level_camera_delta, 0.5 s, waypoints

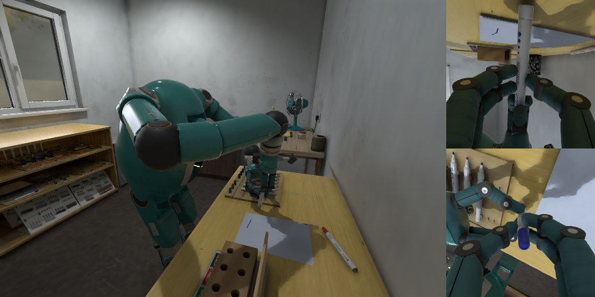R 139 307 608, 1 94 35, 2 35 -94, 4, tips 0 -11 146, 12 9 147, -12 10 148. L 137 350 632, 2 35 -94, 100 0 2, 8, tips 0 14 145, 12 -11 146, -12 -11 146. Base. Camera 428, 0 28 96, 100 -1 0

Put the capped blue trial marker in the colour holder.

R500497494500500500496t500506498i500497499m500493498 L500497509501499501510t500505500i500495500m500495500
